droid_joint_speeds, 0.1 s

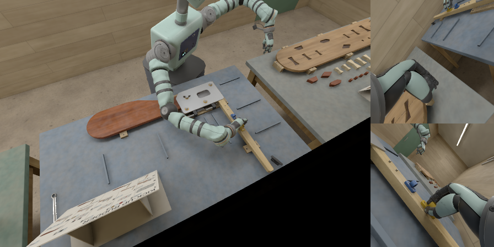R joints 55 49 -19 63 141 -87 -47, 621 -244 53, 17 47 -87, 23 84 49, 12, tips 13 33 104, 17 50 105, 3 65 105. L joints 57 93 -40 112 117 -63 13, 503 309 113, 0 0 -100, -78 63 0, 0, tips 17 -37 68, 14 -40 105, 5 -36 62. Torso joints 191. Base. Camera 680 -773 845, -32 41 -85, 81 59 -3

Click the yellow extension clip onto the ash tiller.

[-0.04, 0.02, 0.01, 0.10, -0.02, 0.04, 0.04, 0.86, 0.001, -0.015, 0.008, -0.001, -0.012, -0.004, 0.000, 0.000, 0.000, 0.00, 0.00, 0.00, 0.00, 0.00, 0.00, 0.00, 0.99, 0.000, 0.000, 0.000, 0.000, 0.000, 0.000, 0.000, 0.000, 0.000, 0.000, 0.000, 0.000, 0.00]
